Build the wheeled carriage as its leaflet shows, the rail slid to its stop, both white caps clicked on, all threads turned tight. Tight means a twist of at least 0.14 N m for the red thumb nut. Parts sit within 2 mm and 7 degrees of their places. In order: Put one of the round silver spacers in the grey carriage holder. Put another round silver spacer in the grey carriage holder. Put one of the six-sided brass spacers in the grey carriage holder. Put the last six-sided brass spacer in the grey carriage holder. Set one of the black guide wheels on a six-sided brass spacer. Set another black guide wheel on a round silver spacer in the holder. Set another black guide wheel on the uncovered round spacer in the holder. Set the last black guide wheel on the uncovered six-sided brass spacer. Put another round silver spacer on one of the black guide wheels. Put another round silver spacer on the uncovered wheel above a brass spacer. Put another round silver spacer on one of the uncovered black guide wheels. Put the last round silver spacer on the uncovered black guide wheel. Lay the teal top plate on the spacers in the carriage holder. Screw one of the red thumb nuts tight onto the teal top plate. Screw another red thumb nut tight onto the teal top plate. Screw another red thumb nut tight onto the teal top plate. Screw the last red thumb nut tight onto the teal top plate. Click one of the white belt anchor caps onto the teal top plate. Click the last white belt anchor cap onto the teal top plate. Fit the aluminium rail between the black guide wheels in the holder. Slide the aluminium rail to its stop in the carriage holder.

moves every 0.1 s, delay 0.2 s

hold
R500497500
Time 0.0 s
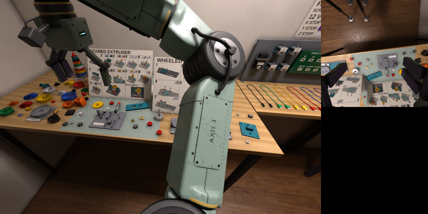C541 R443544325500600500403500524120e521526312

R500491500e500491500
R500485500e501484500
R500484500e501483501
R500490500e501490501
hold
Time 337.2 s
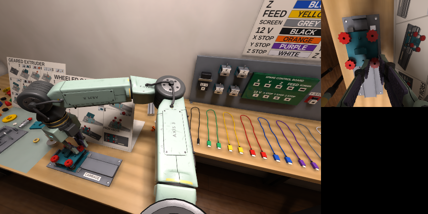C541 R412612316500600500554500584022e501558331

R500500500500562499500
R500500500500562500500
R500500500500560500500e500492497
R500500500500561499500e499499500
R500500500500561500500
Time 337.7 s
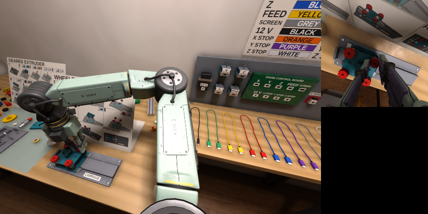C541 R412612316500600500600500493022e502551328

R500500500500560500500
R500500500500556500500
R500500500500537500500e499490496
hold
hold
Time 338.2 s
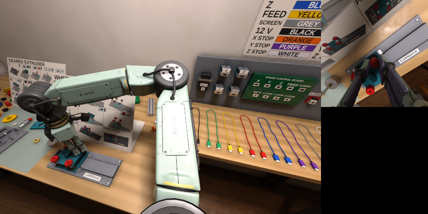C541 R412613316500600500552500414022e502545326

hold
R500500499500499500510
R500500499499494500507
R500500499499475500500
R500500501500454500500
R500500501500442500500
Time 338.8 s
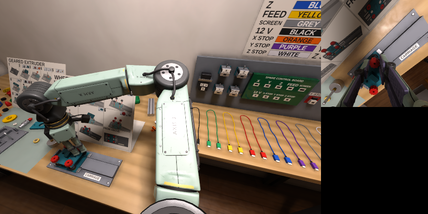C541 R412613316500600500556500417029e502547327

R500500500500439500500
R499500499500438500500e498522507
R500501500501439500500
R500500500500439500500
R500500500500440500500
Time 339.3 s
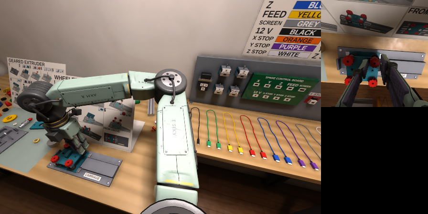C541 R412612316500600500600500505029e501556330

R499500500500438501500
R500501500500440500500
R500500500500439500500
R500500500500439500500
R500500500500439500500e499516503
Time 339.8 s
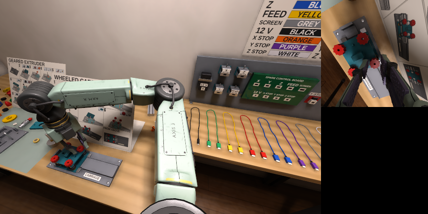C541 R412613316500600500544500590029e500563332

R500500500500439500500e499501500
R500500500500440500500
R501500500500443500486
R500500500500464500500
R500500501500490500500
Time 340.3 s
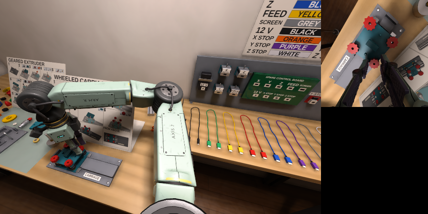C541 R412612316500600500442500581029e499566332

R500500500500522500500
R500500500500546500500
R500500500500558500500
R500500500500560500500
R500500500500560500490
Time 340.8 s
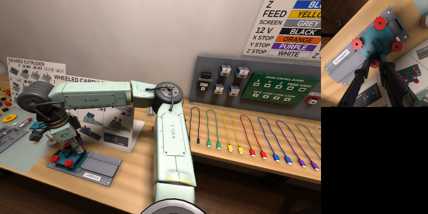C541 R412612316500600500459500591022e500563332

R500500500500559500500
R500500500500560499500
R500500500500559499500
R500500500500559500500
R500500500500560500500
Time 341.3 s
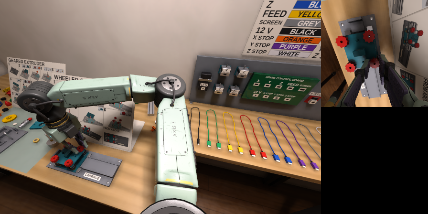C541 R412612316500600500560500580022e501555330

R500500500500561499500e500491497
R500499500500561500500e499500500
R500499500500560500500
R500499500500557499500e499502501
R500499500500551500500e499505502
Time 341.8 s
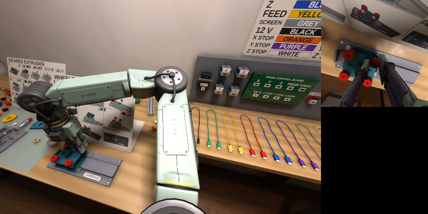C541 R412612316500600500599500487022e502550328

R499499500499541500500
R499499500499531500500
R499499500500524500500
R499499500500518500500
R499499500500513500500
